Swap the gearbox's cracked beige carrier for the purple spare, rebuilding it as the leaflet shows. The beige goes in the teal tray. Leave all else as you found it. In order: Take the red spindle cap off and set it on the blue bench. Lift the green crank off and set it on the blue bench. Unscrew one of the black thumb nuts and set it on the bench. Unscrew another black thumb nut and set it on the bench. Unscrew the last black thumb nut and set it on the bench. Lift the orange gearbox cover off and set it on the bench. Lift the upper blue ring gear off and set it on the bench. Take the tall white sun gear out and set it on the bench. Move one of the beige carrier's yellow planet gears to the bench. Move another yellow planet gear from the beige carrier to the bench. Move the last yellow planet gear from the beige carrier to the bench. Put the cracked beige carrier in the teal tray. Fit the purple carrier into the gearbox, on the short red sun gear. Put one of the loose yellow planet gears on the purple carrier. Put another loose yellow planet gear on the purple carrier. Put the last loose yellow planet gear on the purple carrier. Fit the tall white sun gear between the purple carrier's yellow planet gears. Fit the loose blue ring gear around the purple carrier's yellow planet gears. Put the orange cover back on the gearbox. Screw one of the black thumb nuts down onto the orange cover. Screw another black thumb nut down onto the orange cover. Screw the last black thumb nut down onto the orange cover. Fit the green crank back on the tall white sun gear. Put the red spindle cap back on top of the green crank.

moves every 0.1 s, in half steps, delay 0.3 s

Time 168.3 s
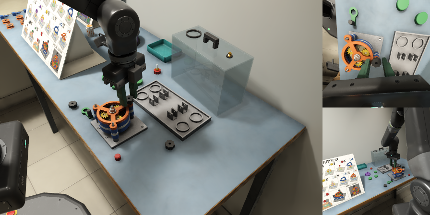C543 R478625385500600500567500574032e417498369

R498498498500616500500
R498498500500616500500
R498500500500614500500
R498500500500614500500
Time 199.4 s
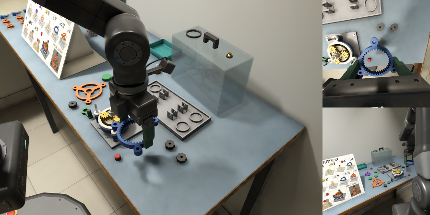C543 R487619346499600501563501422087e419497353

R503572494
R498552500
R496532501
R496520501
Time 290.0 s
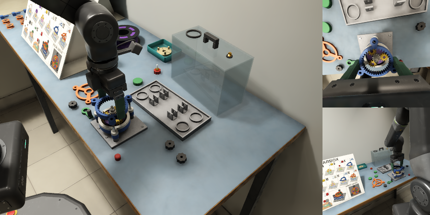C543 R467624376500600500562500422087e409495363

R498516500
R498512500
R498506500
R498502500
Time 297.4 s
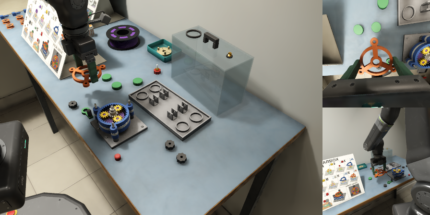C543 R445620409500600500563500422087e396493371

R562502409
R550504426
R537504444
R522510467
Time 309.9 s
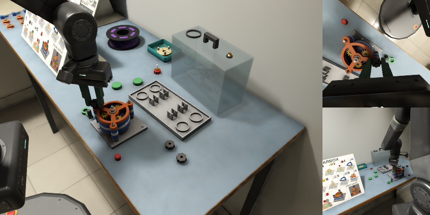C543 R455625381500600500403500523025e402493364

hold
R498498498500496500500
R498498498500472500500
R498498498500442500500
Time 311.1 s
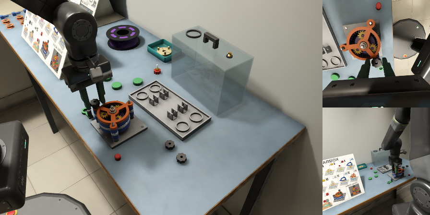C543 R455625381500600500426500433032e402493363

R500498500500382500500
R498498500500382500500
R498500498500384500500
R500500498498384500500
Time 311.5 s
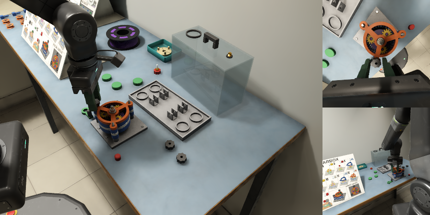C543 R455625381500600500503500400032e402493363

R500500500498382500500
R500500500500382500500
R498500500500384500500
R498498500500384500500
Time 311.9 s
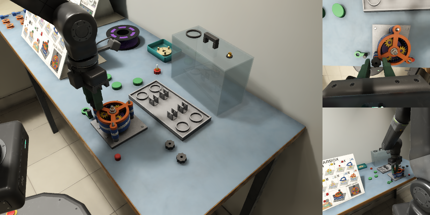C543 R455625381500600500578500438032e402493363

R498498500500382500500
R500500498500382500500
R500500498500384500500
R500500500500384500500
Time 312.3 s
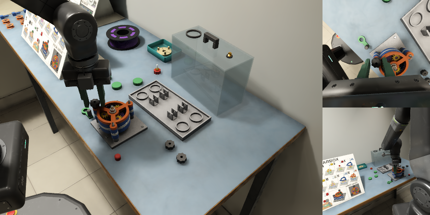C543 R454625381500600500598500520032e402493364

R500498500500384500500
R500500500500386500500
R498500500500406500500
R498500500500432500468
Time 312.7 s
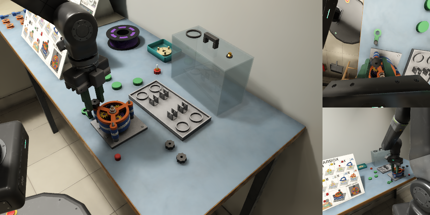C543 R455625381500600500548500588032e402493364

R498498498500464500500
hold
hold
hold
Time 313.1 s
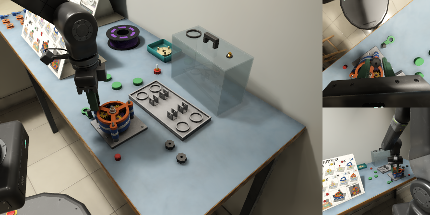C543 R454625381500600500482500598032e402493364

hold
R500500500500528500500
R500500500500560500500
R500500500500590500500
R500500500500608500500
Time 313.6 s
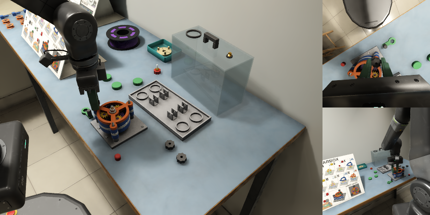C543 R454625381500600500477500597025e402493364

R500500500500614500500
R500500500500616500500
R500500500500618498500
R500500500500618500500
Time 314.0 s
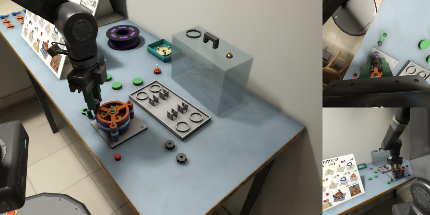C543 R454625381500600500536500593025e402493364

R500500498500616500500
R500500498500616498500
R500500498500618500500
R500500500500618500500
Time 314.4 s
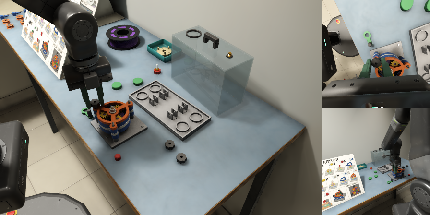C543 R454625381500600500594501533025e402493364

R500500500500616500500
R498500500500616500500
R498500500500618500500
R498500500500618500500
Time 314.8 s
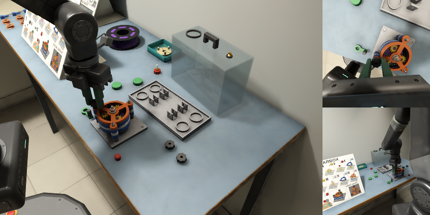C543 R455626381500600500586500449025e402493364

R498500500500616500500
R498500500500616500500
R498500500500618500500
R500500500500618500500
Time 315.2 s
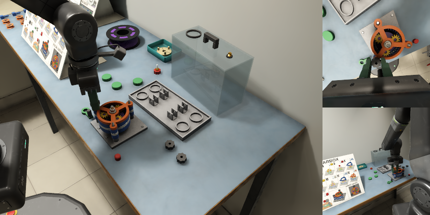C543 R455626381500600500517500402025e402493364

R500500500500616500500
R500500500500616500500
R500500500500618500500
R500500500500614500500
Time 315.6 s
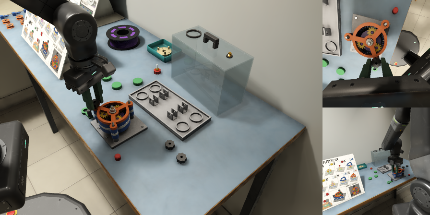C543 R455626381500600500436500423025e402493364

R500500500500594500500
R500500500500568500510
R500500500500536500507
R500500500500512500500
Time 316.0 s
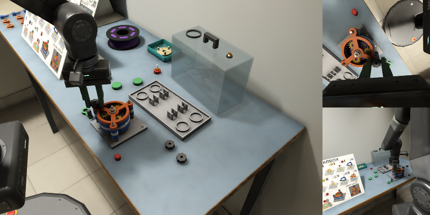C543 R455626381500600500400500497025e402493364

hold
R498498500500494500500
R498498500500470500500
R498500498500442500500
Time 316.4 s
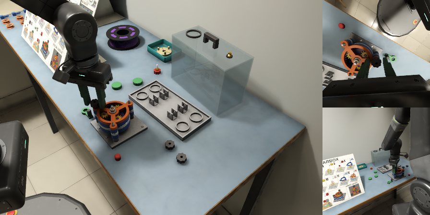C543 R455626381500600500404500529035e402493364

R500500498500414500500
R500500500500394500500
R498498500500384500500
R498500500500382500500
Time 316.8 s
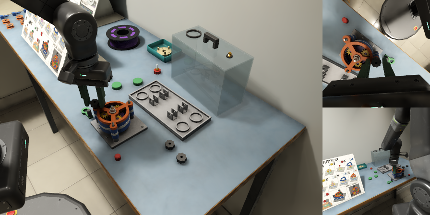C543 R455626381500600500400500508032e402493364

R498500498500384500500
R500500498500384500500
R500498500500384500500
R500498500500382500500
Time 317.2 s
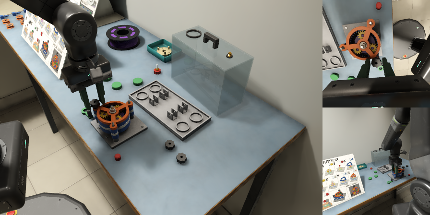C543 R454626381500600500427500432032e402493364

R498500500500382500500
R498500500500384500500
R500500500498384500500
R500498498498382500500
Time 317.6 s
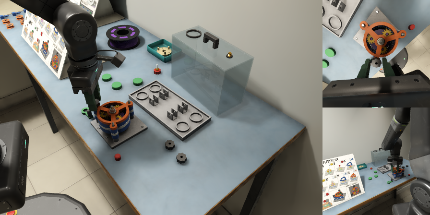C543 R455626381500600500504500400032e402493363

R498500498500382500500
R498500500500384500500
R500500500500384500500
R500498500500384500500
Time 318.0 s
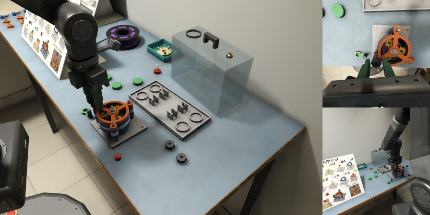C543 R455626381500600500579500438032e402493364

R500498498500384500500
R498500498500382500500
R498500500500382500500
R500500500500384500500
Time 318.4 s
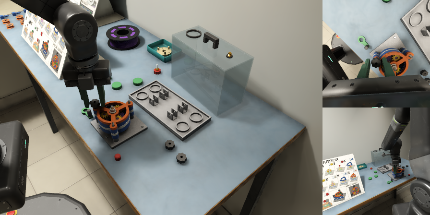C543 R455626381500600500598500520032e402493364

R500498500500384500500
R500500500500386500500
R498500500500406500500
R498500498500432500468
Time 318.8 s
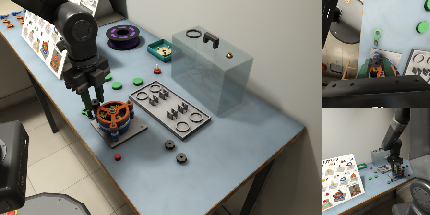C543 R455626381500600500548500587032e402493364

R500498498500464500500
hold
hold
hold
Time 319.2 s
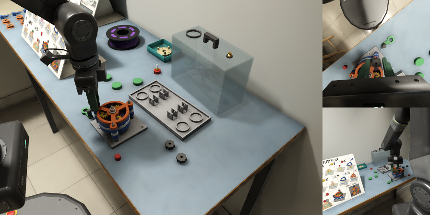C543 R454626381500600500482500598032e402493364

hold
R500500500500528500500
R500500500500560500500
R500500500500588500500
R500500500500606500500
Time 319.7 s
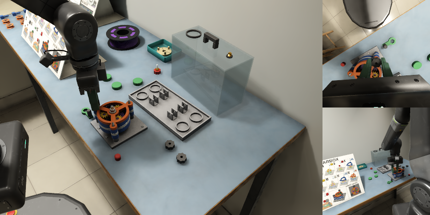C543 R455626381500600500477500597025e402493364

R500500500500616498500
R500500500500618498500
R500500500500618500500
R500500500500616500500
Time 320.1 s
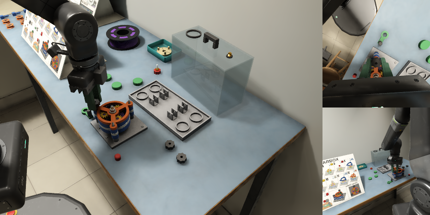C543 R455626381500600500535501594025e402493364

R500500500500616498500
R500500500500618498500
R500500500500618500500
R500500500500616500500
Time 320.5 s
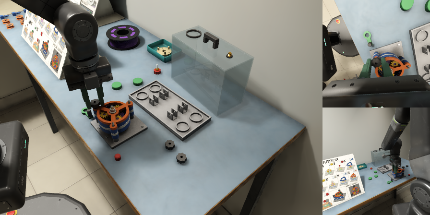C543 R455626381500600500594501533025e402493364

R500500500500616500500
R500500500500618500500
R500500500500618500500
R500500500500616500500
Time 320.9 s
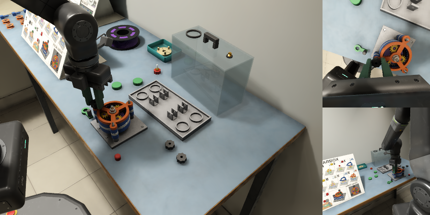C543 R455626381500600500586500450025e402493364

R500500500500616500500
R500500500500618500500
R500500500500618500500
R500500500500616500500
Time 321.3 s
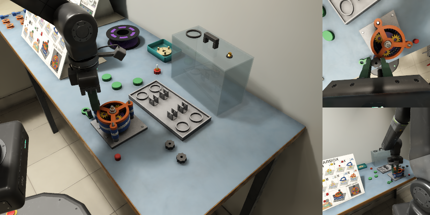C543 R454626381500600500518500402025e402493364

R500500500500616500500
R500500500500618500500
R500500500500618500500
R500500500500614500500
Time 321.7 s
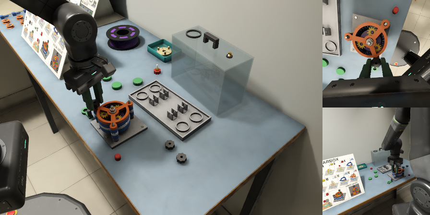C543 R455626381500600500437500423025e402493364

R500500500500592500500
R500500500500566500510
R500500500500536500507
R500500500500514500500
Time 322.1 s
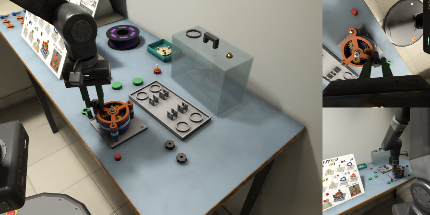C543 R455626381500600500400500498025e402493364

hold
hold
hold
R498498498500494500500
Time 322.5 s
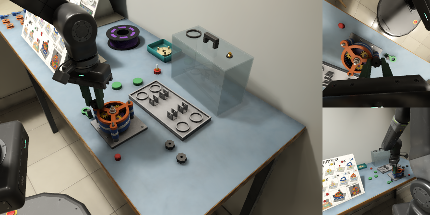C543 R455626381500600500404500529025e402493364

R498498498500470500500
R498500500500442500500
R498500500500414500500
R500500500500394500500
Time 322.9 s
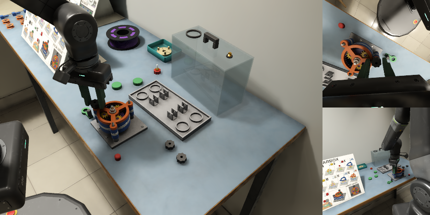C543 R455626381500600500404500528032e402493364

R500498498500386500500
R500500498500384500500
R498500500500382500500
R498500500500382500500
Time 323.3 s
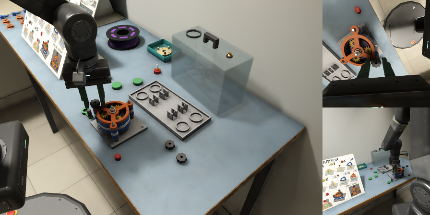C543 R455626381500600500405500470032e402493364

R498498500500382500500
R500498498500384500500
R500500500500384500500
R500500500498384500500
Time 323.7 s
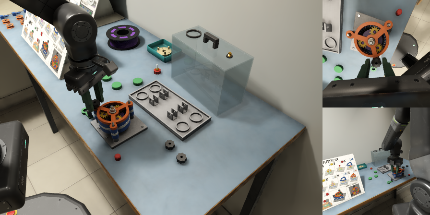C543 R454626381500600500462500408032e402493364

R498500500498382500500
R498500498500382500500
R500500498500384500500
R500498500500384500500
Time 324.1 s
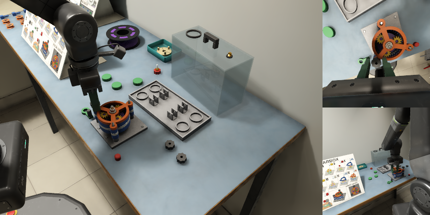C543 R455626381500600500545500411032e402493364

R498498500500382500500
R498500500500382500500
R500500500500384500500
R500500500500384500500
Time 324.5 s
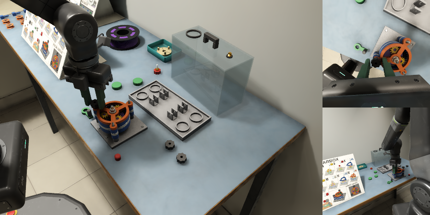C543 R455626381500600500597500477032e402493364

R500498498500382500500
R498498498500382500500
R498500500500384500500
R498500500500388500500
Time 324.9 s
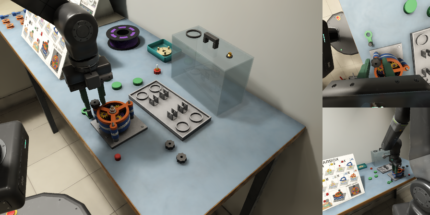C543 R455626381500600500581500559032e402493364

R500500500500408500500
R500498498500432500468
R500500498500462500500
hold
